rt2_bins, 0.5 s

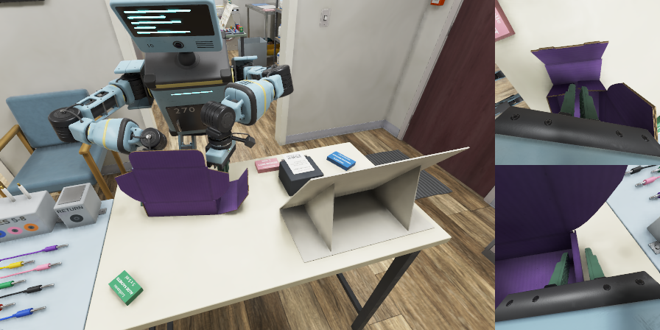R 613 -154 33, 70 -14 -69, -11 -99 9, 29. L 613 95 107, 2 -1 -100, 89 -45 2, 10. Base. Camera 1202 92 618, -77 10 -62, 15 99 -2

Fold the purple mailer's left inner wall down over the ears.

0 128 128 128 128 128 128 187 135 154 132 127 126 58 231 128 128 128
